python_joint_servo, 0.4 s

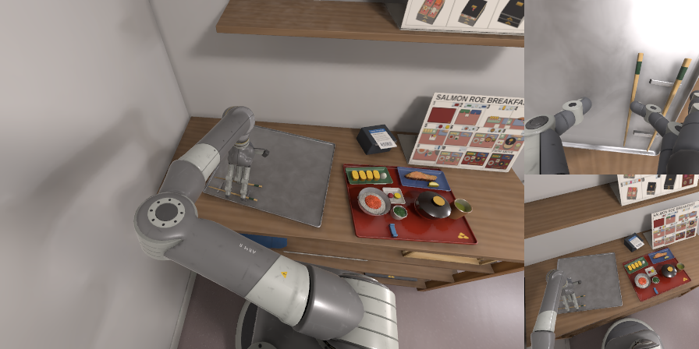R joints -85 76 -80 98 50 94 143, 516 346 31, 0 0 -100, -100 3 0, 65, tips 0 -46 171, 30 125 156, 0 42 172, -30 124 157. Torso joints 748. Base. Camera 11 171 767, 56 11 -82, 19 -98 0
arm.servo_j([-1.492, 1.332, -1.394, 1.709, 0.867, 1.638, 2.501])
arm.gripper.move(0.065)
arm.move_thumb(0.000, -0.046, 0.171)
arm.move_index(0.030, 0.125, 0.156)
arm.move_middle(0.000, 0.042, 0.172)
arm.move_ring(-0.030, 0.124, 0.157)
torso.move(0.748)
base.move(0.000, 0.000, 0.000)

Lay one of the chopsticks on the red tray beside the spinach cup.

arm.servo_j([-1.521, 1.337, -1.415, 1.707, 0.857, 1.664, 2.525])
arm.gripper.move(0.034)
arm.move_thumb(0.000, -0.033, 0.158)
arm.move_index(0.030, 0.125, 0.157)
arm.move_middle(0.000, 0.024, 0.160)
torso.move(0.747)
